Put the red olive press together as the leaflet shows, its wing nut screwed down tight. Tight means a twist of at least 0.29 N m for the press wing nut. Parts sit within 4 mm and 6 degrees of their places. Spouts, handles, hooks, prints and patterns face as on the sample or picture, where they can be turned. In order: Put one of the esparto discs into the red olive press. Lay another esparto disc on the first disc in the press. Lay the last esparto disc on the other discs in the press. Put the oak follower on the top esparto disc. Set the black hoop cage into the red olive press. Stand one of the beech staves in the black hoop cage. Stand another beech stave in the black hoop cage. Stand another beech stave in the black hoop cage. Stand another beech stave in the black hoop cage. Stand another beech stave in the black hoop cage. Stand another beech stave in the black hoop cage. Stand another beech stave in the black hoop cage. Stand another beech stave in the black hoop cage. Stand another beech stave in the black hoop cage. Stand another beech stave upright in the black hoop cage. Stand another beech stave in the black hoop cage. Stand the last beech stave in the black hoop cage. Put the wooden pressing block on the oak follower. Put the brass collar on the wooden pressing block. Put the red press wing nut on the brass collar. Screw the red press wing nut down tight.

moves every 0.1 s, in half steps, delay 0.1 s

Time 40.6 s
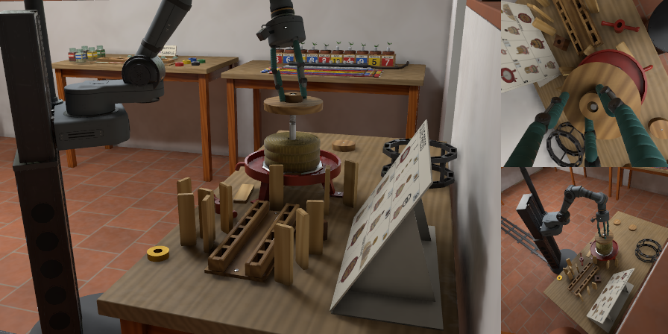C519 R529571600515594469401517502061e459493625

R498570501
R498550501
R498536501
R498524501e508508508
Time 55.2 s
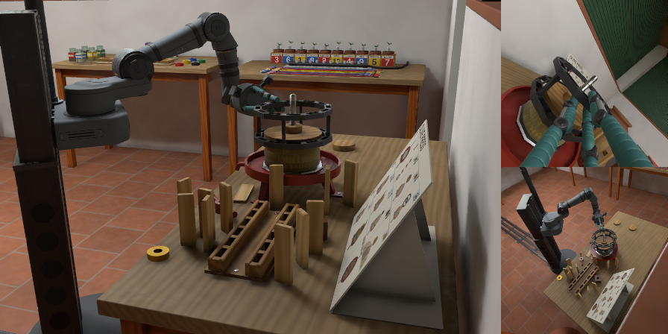C519 R516583625546493411498400506023e469530683

R498556501
R497542499
R497528499
R500520500
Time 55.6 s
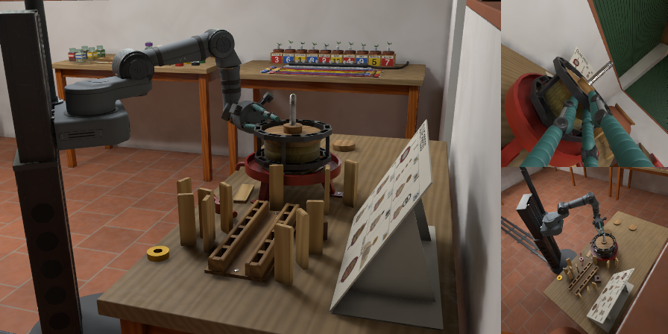C519 R516596626546494412498400506023e472543685

R500514500
R497506499
hold
R499496498
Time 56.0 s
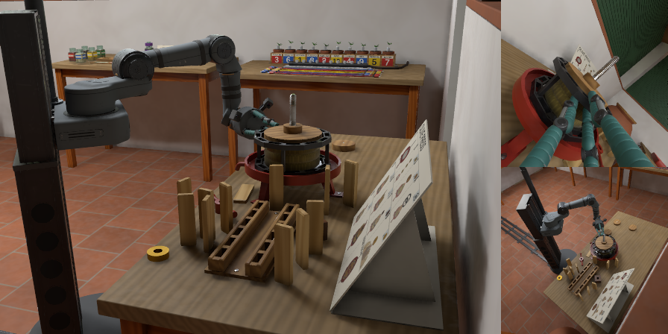C519 R516600626546494412498400506023e472546685

hold
R499498498499500498515
hold
hold
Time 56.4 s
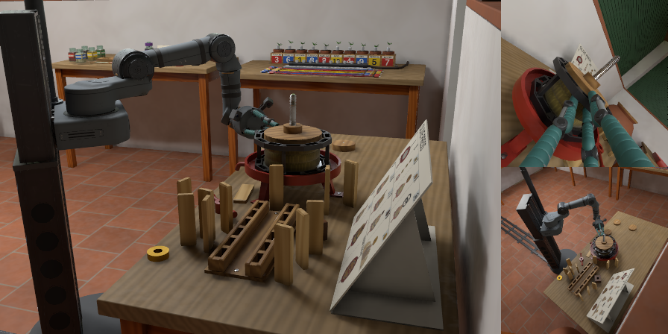C519 R516600625546496412499400504026e472545685

hold
R500502500
hold
R497500503
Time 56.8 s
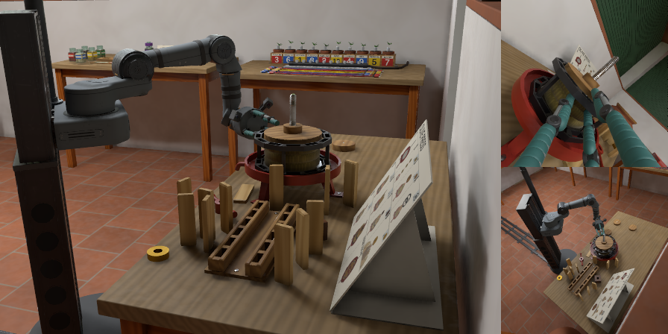C519 R516600625546494412498400506038e472547685

R491500519
R482498535
R480486541
R482472535
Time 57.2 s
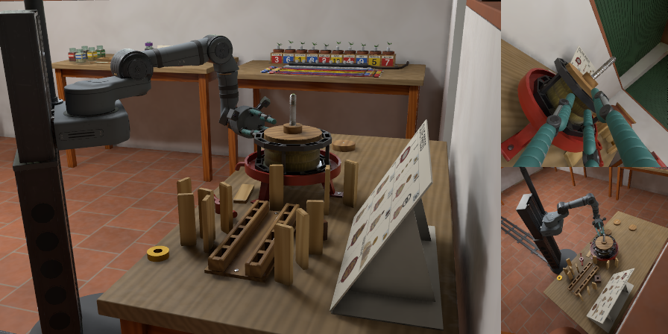C519 R513600631547493412498400506038e470547688

R490452517
R500436500500502500497
R503444492
R502464495
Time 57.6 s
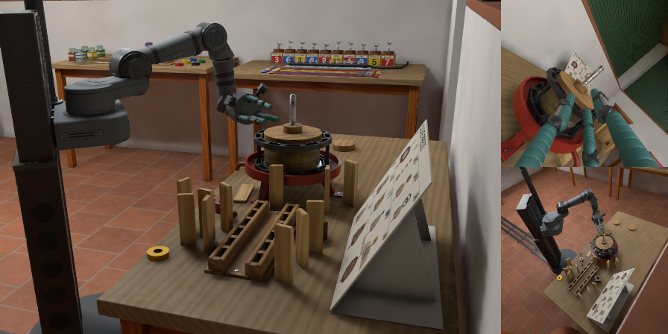C519 R512589633546494412498400506035e466537691

R502482499
hold
hold
hold
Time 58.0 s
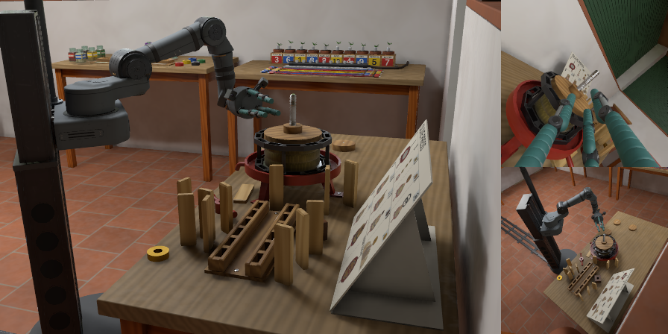C519 R512585633546494411498400506035e465533689

hold
R500502500e507500501
Re510500504
Re510500504
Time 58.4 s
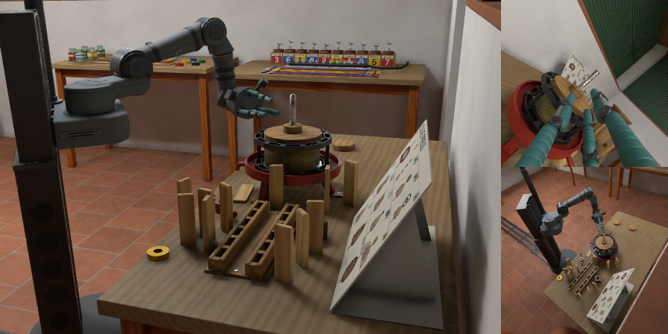C519 R512585633546493411498400506035e465533690

Re506498504
R500500500e503496503
Re503496503
Re505496502
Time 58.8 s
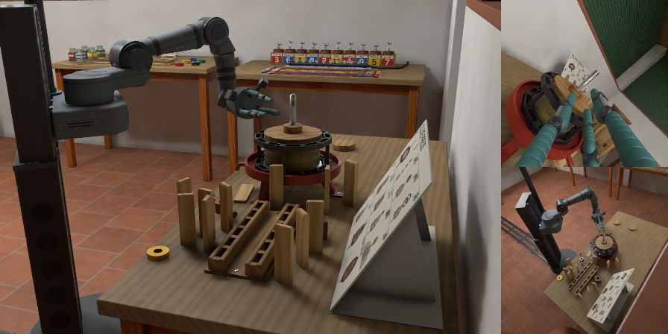C519 R512585633546493411497400507035e467533691

hold
hold
hold
R500498500
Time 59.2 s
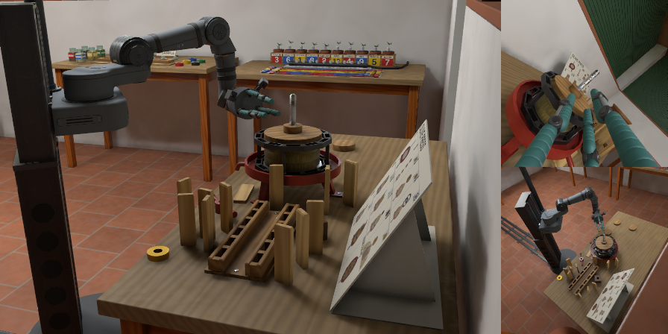C519 R512585633546493411498400506035e468533691

hold
R500498500
R500480500
R499456498
R500424489
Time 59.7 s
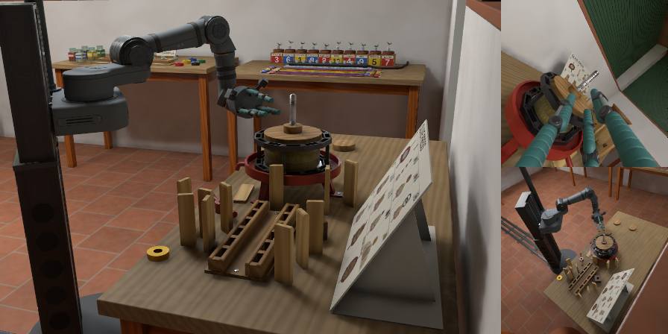C519 R512584633546493411498400506035e467531691

R502402480504500498500
R507396460509500496500
R516402444514498496500
R531422424521494498500
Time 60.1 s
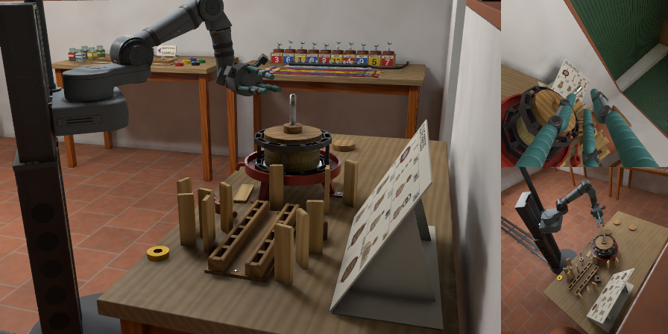C519 R513564628547497412497400502035e463510684

R548446413527490497500
R565472410530484499500
R580492415531478502500
R589508422531472507500
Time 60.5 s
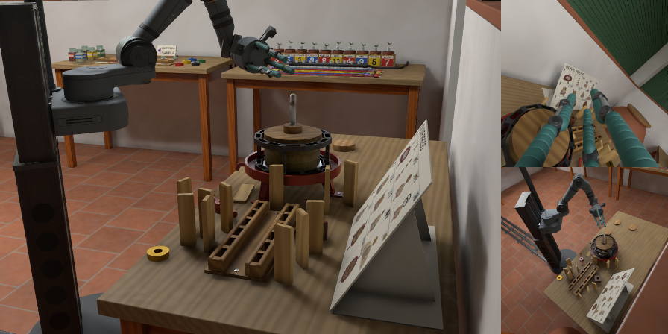C519 R523552610553514416496402482035e458490661

R593520427528466510500
R586530432524462516500
R575538435522458521500
R552546433518458527500
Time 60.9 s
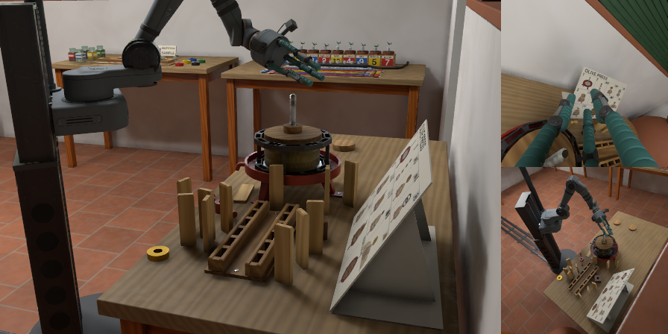C519 R542556594567535435511408462035e457483637

R529556429514458533500
R502562426509460537500
R475568417506462541500
R452568416506468541500
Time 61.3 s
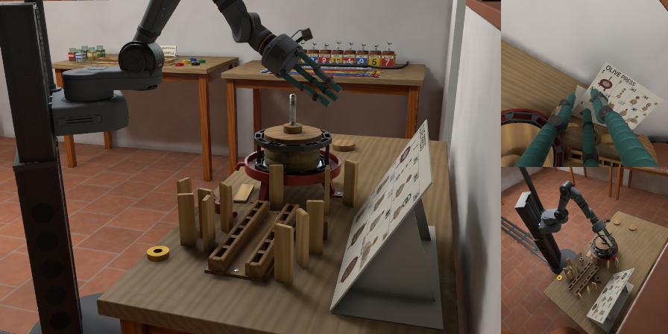C519 R549568578571558460544419461035e457481614

R438564418504476542500
R429558423503480540500
R422552426502484536500
R415548425501488534500
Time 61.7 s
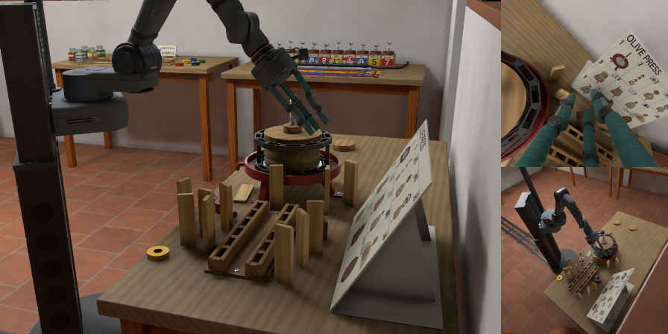C519 R536582560556579475573438470035e455483596

R411542426501490534500
R406538431501494534500
R404536429500496532500
R402532430500496532500
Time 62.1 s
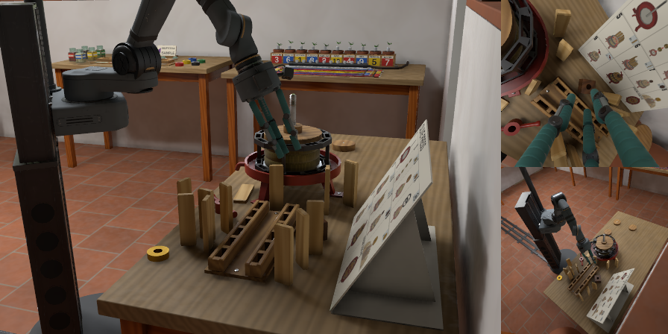C519 R517591544536591480588460477035e454485586

R400526431500498532500
R398522436500500530500
R399520440501500530500
R408518445501500528500
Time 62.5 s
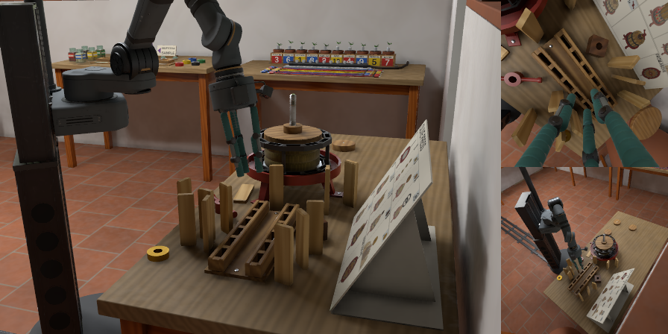C519 R494597529515597481596481479035e451488576

R417516452499502524500
R441514466499502518500
R464512480500502511500
R484508492
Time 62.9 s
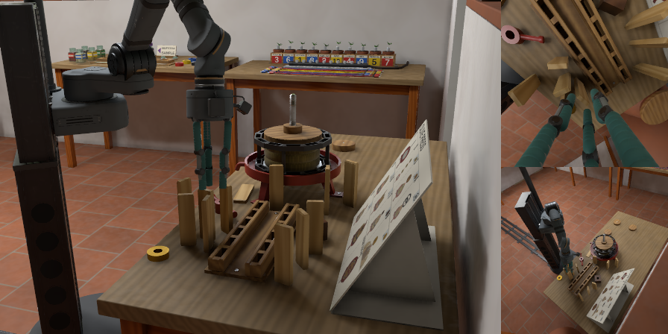C519 R476600518498598482598499479035e449490568

R495502498499500503500
hold
R503500501
R502502499
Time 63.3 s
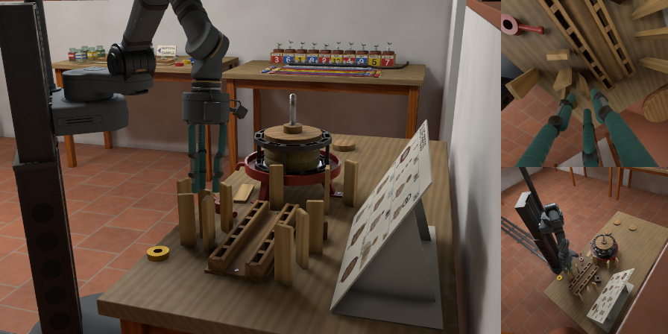C519 R474601517495598482598501478035e449491567

R500516500
R500534500
R500540500
R499536498501498497500
